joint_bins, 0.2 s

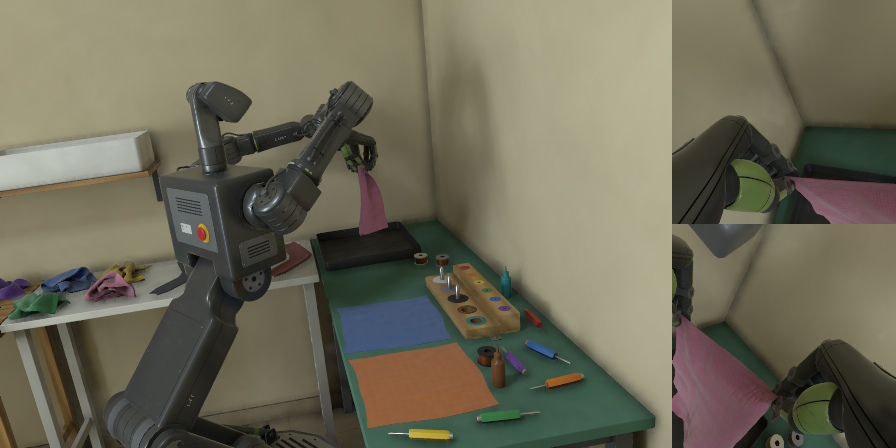R joints 130 5 -117 83 -94 70 -84, 571 19 314, 16 4 -99, 95 -28 15, 0, tips 16 47 123, 22 54 127, 3 45 125, -13 47 122, -28 49 109. L joints 102 36 -92 74 -100 54 -133, 674 158 277, 13 -29 -95, -99 0 -13, 0, tips 12 -44 124, 21 -50 126, 2 -49 125, -13 -47 122, -28 -48 109. Torso joints 351. Base. Camera -694 -1220 663, 64 71 -29, 71 -69 -12

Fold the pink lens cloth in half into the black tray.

125 128 126 130 123 125 133 1 128 128 128 128 128 128 128 128 128 128 128 128 128 128 128 129 123 130 114 137 131 101 0 127 128 129 128 128 128 128 128 128 128 128 128 128 128 128 128 128 128 128
